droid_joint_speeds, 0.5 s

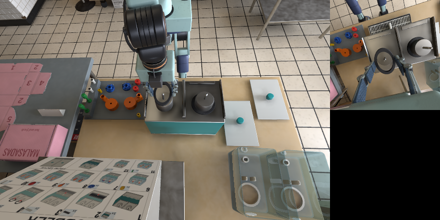R joints 7 31 15 85 -7 71 10, 540 36 300, -10 1 -99, 2 100 1, 67. Torso joints 349. Base. Camera 831 90 780, -41 -8 -91, -3 100 -7

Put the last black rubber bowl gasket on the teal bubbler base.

[0.00, 0.01, 0.00, 0.02, 0.00, -0.03, 0.00, 0.52, 0.000, 0.000, 0.000, 0.000]
